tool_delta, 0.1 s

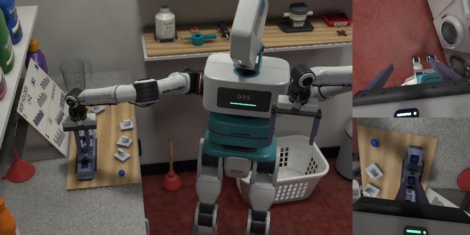R -391 1238 1406, 0 100 0, -99 0 -13, 23. L 394 1030 1220, 0 100 0, -98 0 19, 128. Base. Camera 1312, -1 61 79, 100 1 0

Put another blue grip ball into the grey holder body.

R500500501500500500477 L500500500 B500500500
